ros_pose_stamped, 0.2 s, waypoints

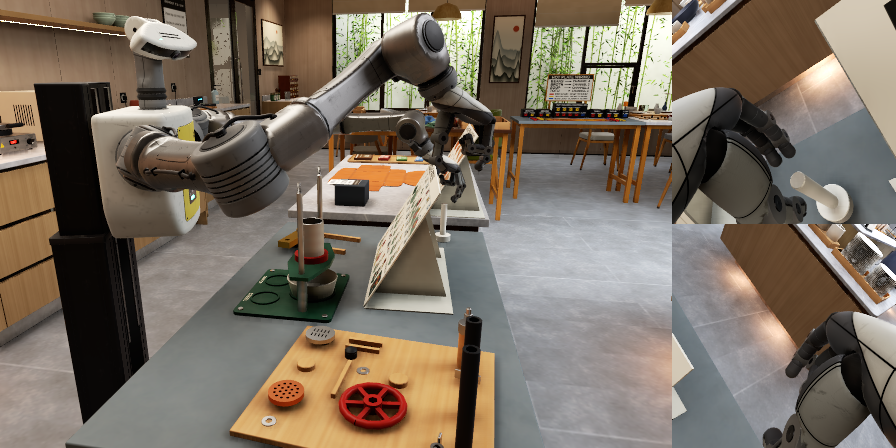R 657 -395 332, 0 1 -100, 98 18 0, 36, tips 13 15 126, 16 86 128, 7 47 80, -11 44 71. L 835 162 137, 0 0 -100, -98 20 0, 39, tips 14 -23 134, 25 -78 136, 7 -79 135, -11 -43 72. Base. Camera 323 -1226 492, 12 95 -29, 99 -13 -1
right_pose: {position: {x: 0.6569, y: -0.3954, z: 0.3321}, orientation: {x: -0.641, y: -0.768, z: -0.003, w: 0.002}}
right_gripper: {position: 0.0357}
right_thumb: {thumb_x: 0.0135, thumb_y: 0.0149, thumb_z: 0.1263}
right_index: {index_x: 0.0158, index_y: 0.0865, index_z: 0.1278}
right_middle: {middle_x: 0.0068, middle_y: 0.0472, middle_z: 0.0800}
right_ring: {ring_x: -0.0106, ring_y: 0.0439, ring_z: 0.0712}
left_pose: {position: {x: 0.8349, y: 0.1618, z: 0.1375}, orientation: {x: -0.634, y: 0.773, z: -0.002, w: 0.001}}
left_gripper: {position: 0.0390}
left_thumb: {thumb_x: 0.0141, thumb_y: -0.0231, thumb_z: 0.1340}
left_index: {index_x: 0.0253, index_y: -0.0781, index_z: 0.1355}
left_middle: {middle_x: 0.0068, middle_y: -0.0785, middle_z: 0.1354}
left_ring: {ring_x: -0.0106, ring_y: -0.0434, ring_z: 0.0716}
base: {forward: 0.0000, left: 0.0000, turn_left: 0.000}

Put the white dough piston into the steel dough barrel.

right_pose: {position: {x: 0.6566, y: -0.3949, z: 0.3324}, orientation: {x: -0.641, y: -0.768, z: -0.007, w: 0.009}}
right_gripper: {position: 0.0358}
right_thumb: {thumb_x: 0.0130, thumb_y: 0.0151, thumb_z: 0.1260}
right_index: {index_x: 0.0167, index_y: 0.0859, index_z: 0.1271}
right_middle: {middle_x: 0.0068, middle_y: 0.0472, middle_z: 0.0791}
right_ring: {ring_x: -0.0106, ring_y: 0.0439, ring_z: 0.0706}
left_pose: {position: {x: 0.8350, y: 0.1594, z: 0.1075}, orientation: {x: -0.631, y: 0.776, z: 0.000, w: -0.002}}
left_gripper: {position: 0.0394}
left_thumb: {thumb_x: 0.0139, thumb_y: -0.0230, thumb_z: 0.1340}
left_index: {index_x: 0.0253, index_y: -0.0782, index_z: 0.1356}
left_middle: {middle_x: 0.0068, middle_y: -0.0794, middle_z: 0.1355}
left_ring: {ring_x: -0.0106, ring_y: -0.0433, ring_z: 0.0719}
base: {forward: 0.0008, left: -0.0003, turn_left: 0.000}
